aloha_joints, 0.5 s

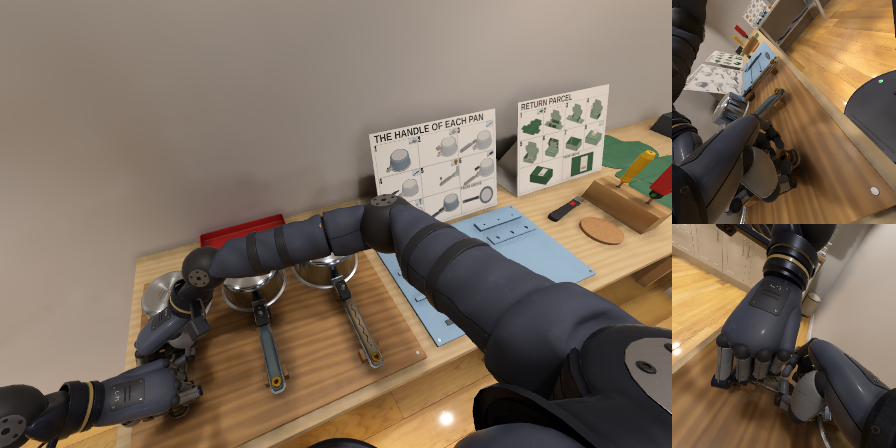R joints 71 5 -97 80 100 -43 -21, 403 180 836, -24 7 -97, 1 100 7, 0, tips 17 37 106, 19 57 108, 7 44 74, -10 40 66, -21 39 59. L joints 1 57 -24 127 79 -63 -56, 340 180 828, 13 -7 -99, 2 100 -7, 9, tips 18 -30 107, 18 -65 108, 6 -44 74, -10 -40 66, -21 -39 59. Torso joints 689. Base. Head -23 46. Camera 125 -31 1402, 64 -27 -72, -39 -92 0
[0.025, 0.995, -0.413, 2.217, 1.383, -1.094, -0.979, 0.10, 0.018, -0.030, 0.107, 0.018, -0.065, 0.108, 0.006, -0.044, 0.074, -0.010, -0.040, 0.066, -0.021, -0.039, 0.059, 1.238, 0.079, -1.688, 1.396, 1.741, -0.745, -0.366, 0.00, 0.017, 0.037, 0.106, 0.019, 0.057, 0.108, 0.007, 0.044, 0.074, -0.010, 0.040, 0.066, -0.021, 0.039, 0.059, 0.689, 0.000, 0.000, 0.000, -0.400, 0.799]

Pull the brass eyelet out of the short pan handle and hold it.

[0.021, 0.995, -0.414, 2.220, 1.378, -1.091, -0.976, 0.08, 0.017, -0.032, 0.107, 0.018, -0.062, 0.107, 0.006, -0.044, 0.074, -0.010, -0.041, 0.065, -0.021, -0.039, 0.059, 1.237, 0.079, -1.688, 1.395, 1.740, -0.745, -0.366, 0.00, 0.017, 0.037, 0.106, 0.019, 0.057, 0.108, 0.006, 0.044, 0.075, -0.010, 0.040, 0.066, -0.021, 0.039, 0.060, 0.689, 0.000, 0.000, 0.000, -0.402, 0.798]
